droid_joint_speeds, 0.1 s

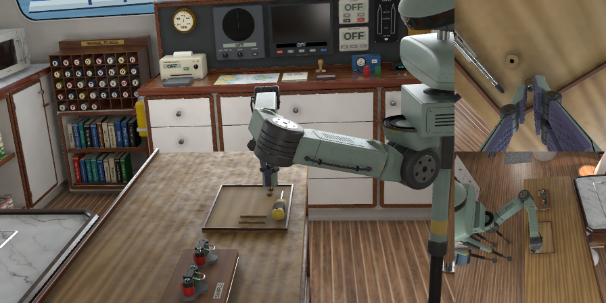R joints -27 107 80 118 70 91 -141, 563 -236 39, 0 1 -100, 75 -66 -1, 8. Torso joints 619. Base. Camera 584 1419 685, 6 -95 -31, -100 -4 -7

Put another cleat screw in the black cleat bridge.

[0.00, 0.06, -0.09, -0.04, -0.10, 0.06, 0.02, 0.95, 0.000, 0.000, 0.000, 0.00]
